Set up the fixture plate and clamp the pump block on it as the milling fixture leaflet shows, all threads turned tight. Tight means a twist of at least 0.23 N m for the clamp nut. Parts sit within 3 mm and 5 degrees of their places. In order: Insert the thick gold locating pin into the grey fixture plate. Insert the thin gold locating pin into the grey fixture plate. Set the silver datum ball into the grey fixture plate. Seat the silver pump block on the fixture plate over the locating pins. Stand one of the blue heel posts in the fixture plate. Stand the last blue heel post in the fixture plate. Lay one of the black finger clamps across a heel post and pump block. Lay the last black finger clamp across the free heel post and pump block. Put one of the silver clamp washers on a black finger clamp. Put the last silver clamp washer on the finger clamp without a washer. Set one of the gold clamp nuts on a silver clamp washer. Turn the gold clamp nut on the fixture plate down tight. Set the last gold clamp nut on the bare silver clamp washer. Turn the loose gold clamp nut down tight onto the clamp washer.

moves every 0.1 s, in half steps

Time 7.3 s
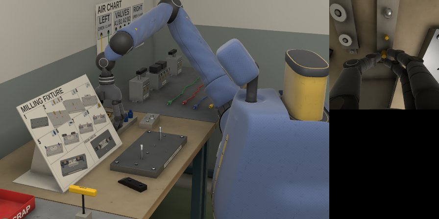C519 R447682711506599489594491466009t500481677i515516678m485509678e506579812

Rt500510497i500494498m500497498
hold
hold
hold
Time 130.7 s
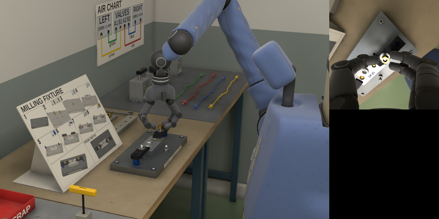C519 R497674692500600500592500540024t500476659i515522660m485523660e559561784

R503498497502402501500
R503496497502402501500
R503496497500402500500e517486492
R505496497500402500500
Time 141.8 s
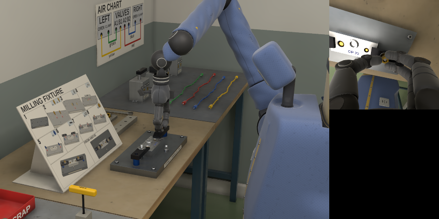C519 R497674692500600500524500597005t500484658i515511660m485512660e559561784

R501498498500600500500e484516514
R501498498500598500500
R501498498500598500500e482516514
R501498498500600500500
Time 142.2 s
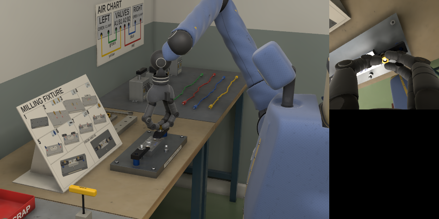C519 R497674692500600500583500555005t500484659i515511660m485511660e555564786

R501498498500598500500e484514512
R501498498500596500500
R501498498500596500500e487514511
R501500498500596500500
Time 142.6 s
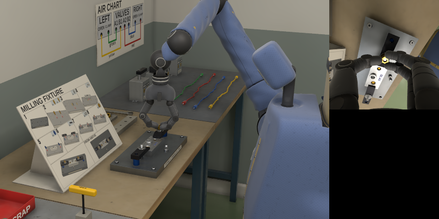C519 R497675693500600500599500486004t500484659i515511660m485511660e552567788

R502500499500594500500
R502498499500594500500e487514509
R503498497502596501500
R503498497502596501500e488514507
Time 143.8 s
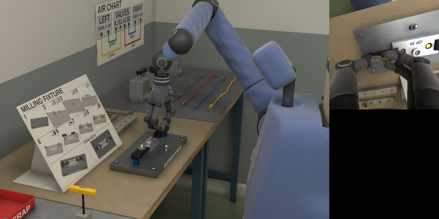C519 R497675693500600500435500424004t500484659i515510660m485511660e544575793

R501500496500594500500
R501498496500582500500e506494500
R501498496500564500500e521480493
R501498496500538500500
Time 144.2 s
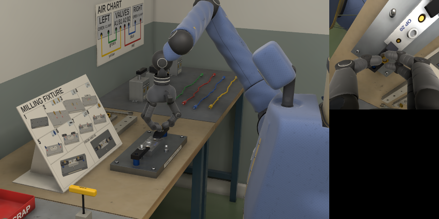C519 R498675693500600501405500470004t500484659i515510660m485511660e545574792

hold
R501498496500502500500
R501498496500500500500
hold
Rt500504498i500498498m500496497
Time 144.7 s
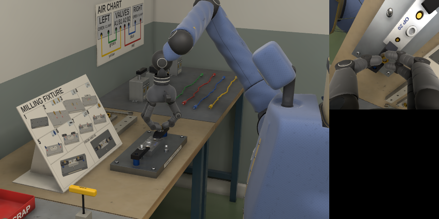C519 R498675693500600501404500473006t500483659i515511660m485511660e545574792

Rt500502499i500499499m500498499
Rt500499500i500501500m500501500
R501498496500500500500t500498500i500502500m500502500
Rt500497500i500503500m500503500
R501500498500472500500t500496500i500504500m500504500e506496500
R501498498500432500500t500491500i500511500m500511500
R501496498500410500500t500494500e513490497
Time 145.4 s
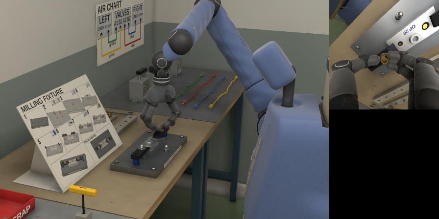C519 R497675692500600500417500444019t500476659i515518660m485518660e546573792

R500498500500406500500t500498500i500507500m500507500
R501498498502406501500e512490495
R500498500502406501500
R501496498500406500500e514488495
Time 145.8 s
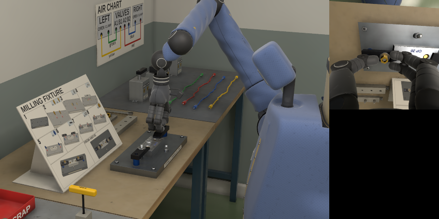C519 R497675693500600500473500404024t500476659i515522660m485523660e549571790

R501498498500404500500
R501498498502402501500e512488493
R501498498502402501500e515488492
R501498496500402500500
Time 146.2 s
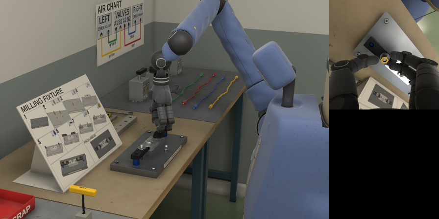C519 R497675693500600501545501411024t500476659i515522660m485523660e552567788

R501498496500402500500e512488495
R499498498500402500500
R499496496502402501500e515486492
R501498496500402500500e517486490
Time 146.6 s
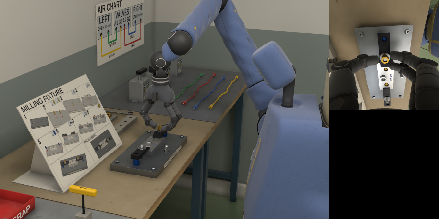C519 R497675692500600501593500464024t500476659i515522660m485523660e555565786

R501498496500402500500
R501498498499402502500e516488494
R501498496499402502500
R503498497502402501500e517486490
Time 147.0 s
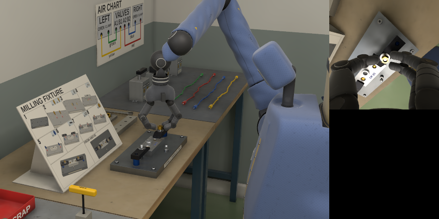C519 R497675692500600500593500536024t500476659i515522660m485523660e558561784

R503498497502402501500
R505496497500402500500e519486493
R505498497500402500500
R504498499500402500500e517488490
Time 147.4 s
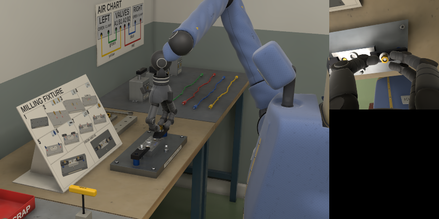C519 R497675692500600501545499589024t500476659i515522660m485523660e562558781

R502498499500402500500
R503496497499402502500e519488491
R503498497499402502500
R502498499500402500500e518486486
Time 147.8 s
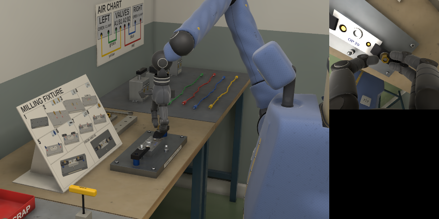C519 R498675692500600500473500596024t500476659i515522660m485523660e566555779

R502498499502402501500
R502496499502416501500e498504506
R502498499500438500500e473524530
R500500500500466500500e473524530
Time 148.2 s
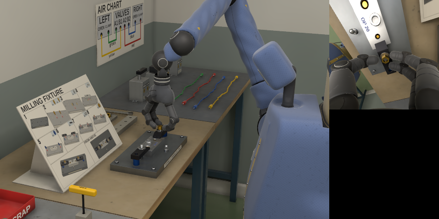C519 R498675692500600500426500568024t500476659i515522660m485523660e566556779

R501498498500488500500
hold
hold
R501498498500494500500t500503500i500497500m500497500
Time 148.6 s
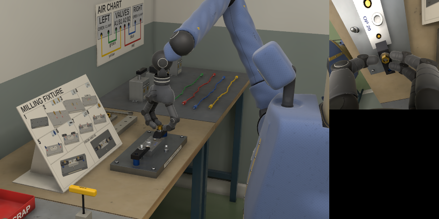C519 R498675692500600500425500566024t500476659i515522660m485523660e564557780

R501496498500488500500t500506500i500495500m500495500
R502496499500490500500m500495500
Rt500504500i500495500m500495500
Rt500503500i500495500m500495500
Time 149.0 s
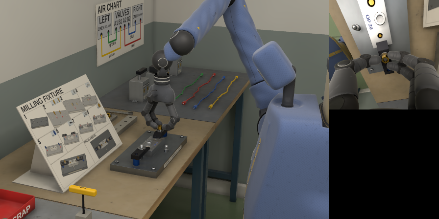C519 R498675692500600500421500561013t500482659i515517660m485517660e565557780

Rt500503500i500495500m500495500
Rt500503500i500495500m500495500
R501498496500508500500t500501500i500495500m500495500
R501498496500542500500t500498500i500495500m500495500
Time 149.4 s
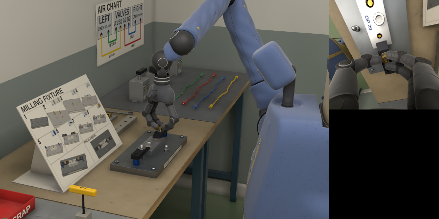C519 R498674692500600500425500566006t500484659i515512661m485512661e564557781

R501498498500578500500i500494499m500500499e485512510
R501500498500594500500t500502499i500499499m500499499
R501500496500596500500t500505498i500499499m500498499e482514512
R501500496500596500500t500507497i500499498m500496498
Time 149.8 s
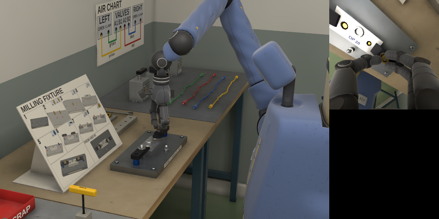C519 R497675692500600500484500599005t500484659i515511660m485512660e561559783

R501498498500596500500i500497498
R501500498500596500500i500496498m500495498e482516512
R501500498500596500500m500495498
R501500498500594500500
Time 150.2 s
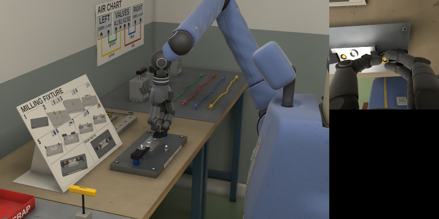C519 R497675692500600500553500585004t500484659i515511660m485512660e557562785

R501500498500594500500e484516512
R501500498500596500500
R501500498500596500500e485514510
R501500498500596500500
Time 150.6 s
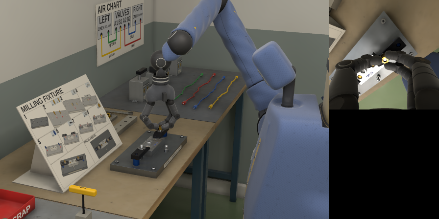C519 R497675692500600500596500530004t500484659i515511660m485511660e554565787

R501500498500596500500e484514512
R501500498500594500500
R502500499500594500500
R502500499500596500500e487516511
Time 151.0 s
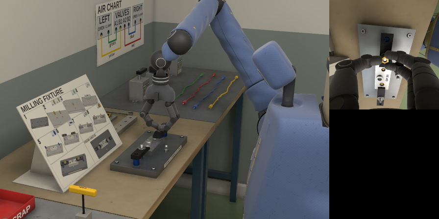C519 R497675693500600500592500460004t500484659i515511660m485511660e550569790

R502500499500596500500
R503500497500596500500e487514509
R503500497500596500500
R503500497500594500500e486514507
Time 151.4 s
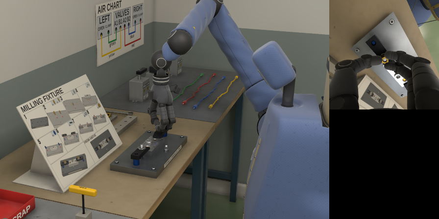C519 R497675693500600500542500409004t500484659i515510660m485511660e548571791

R503500497500594500500
R503500497500596500500e486514507
R501500496501596498500
R501500496500596500500e486514505
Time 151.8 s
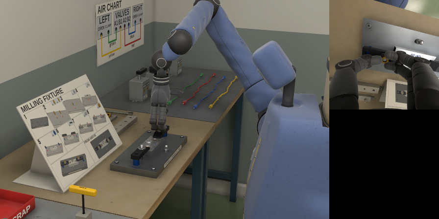C519 R497675693500600500472500404004t500484659i515510660m485511660e545574792

R501500496500594500500
R501500496500594500500e488514505
R502500494500596500500
R502500494500590500500e496504501
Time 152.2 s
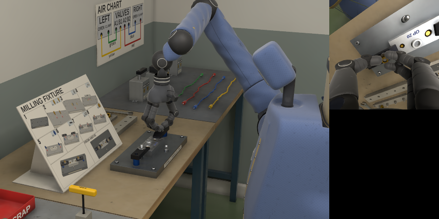C519 R497675693500600500416500445004t500484659i515510660m485511660e543577793

R501500496500572500500e516484494
R501500496500548500500e519482493
R501500496500524500500
hold
